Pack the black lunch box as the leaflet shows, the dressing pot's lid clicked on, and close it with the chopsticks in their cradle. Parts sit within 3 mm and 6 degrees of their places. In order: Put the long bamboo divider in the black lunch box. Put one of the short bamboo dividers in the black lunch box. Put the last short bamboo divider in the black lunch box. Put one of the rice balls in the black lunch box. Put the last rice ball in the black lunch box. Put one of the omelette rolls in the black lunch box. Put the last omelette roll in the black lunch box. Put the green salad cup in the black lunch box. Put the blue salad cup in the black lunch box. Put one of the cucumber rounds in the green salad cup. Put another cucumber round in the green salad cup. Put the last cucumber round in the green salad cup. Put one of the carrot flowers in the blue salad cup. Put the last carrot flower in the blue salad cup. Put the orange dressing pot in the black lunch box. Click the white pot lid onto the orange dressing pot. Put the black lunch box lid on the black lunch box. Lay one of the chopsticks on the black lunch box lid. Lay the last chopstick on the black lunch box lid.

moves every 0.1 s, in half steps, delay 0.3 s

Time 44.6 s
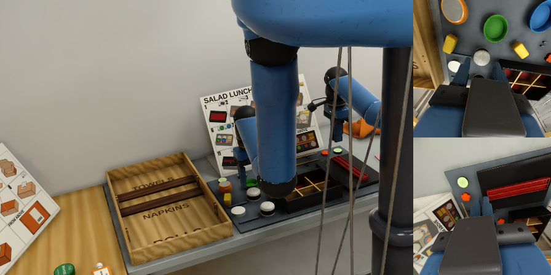C525 R590706647500600500530500405007e617658573 L511711598500600500595500531052e524662520

L500514500
L500524500
L500528500
L501526499
L501520499
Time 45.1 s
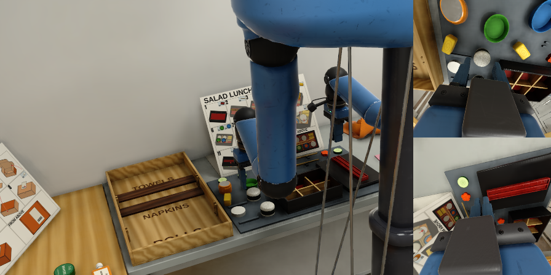C525 R590706647500600500531500405007e617658573 L511713598500600500595500531052e524662520

L500512500
hold
hold
L500500500501500501497
L499500499500500500496
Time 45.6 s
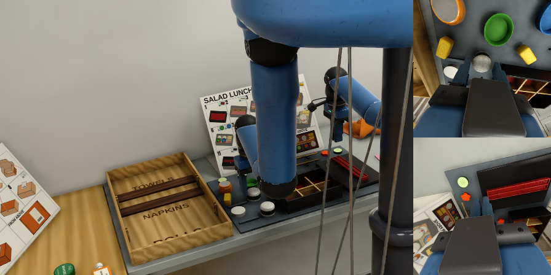C525 R590705647500600500531500405007e617658573 L511719598500600500595500531052e524662520

L500500497500500500500
L500500500500500500497
hold
L500498500500500500497
hold
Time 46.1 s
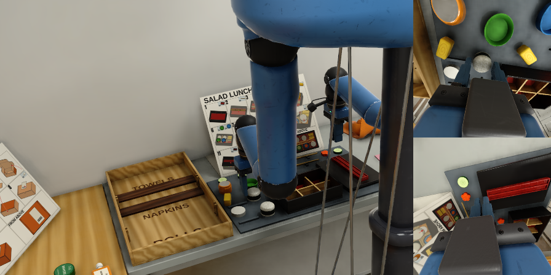C525 R590706647500600500531500405007e617658573 L511719598500600500595500531045e524663519

L501500499500500500497
hold
hold
L500500500
hold
